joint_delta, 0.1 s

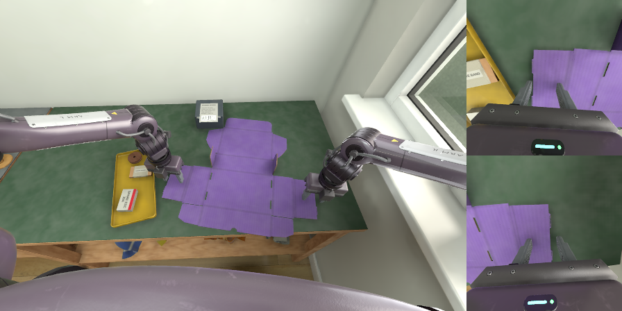R joints 79 52 -108 99 -62 -8 137, 439 -239 22, 0 6 -100, -4 -100 -6, 50. L joints 83 51 -113 93 -60 -3 128, 465 261 22, 0 -6 -100, -7 -100 6, 50. Torso joints 792. Base. Head 6 54. Camera 128 7 673, 58 6 -81, 10 -100 0

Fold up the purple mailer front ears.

R490493496489513495495500 L488495498491511495495500 B500500500
